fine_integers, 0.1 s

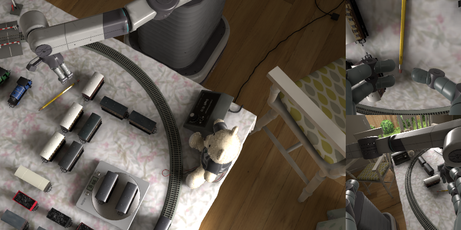R 531 -254 356, 12 94 -32, 95 -20 -23, 126, tips 0 -75 146, 12 74 147, -12 74 147. L 713 -96 73, 6 20 -98, -26 -94 -21, 20, tips 0 19 130, 12 -18 130, -12 -18 130. Camera 1125 483 1336, -35 -14 -92, -50 86 6
53058,-25382,35553,-16625,-11430,-9668,12610,0,-7488,14559,1151,7362,14674,-1151,7362,14674,71331,-9557,7340,-29039,3969,-419,1954,0,1895,12969,1151,-1770,13050,-1151,-1770,13050

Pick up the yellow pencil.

53008,-25404,35572,-16638,-11437,-9660,12610,0,-7487,14560,1152,7361,14675,-1151,7361,14675,71351,-9600,7344,-29050,3972,-435,1985,0,1886,12976,1152,-1782,13042,-1151,-1782,13042
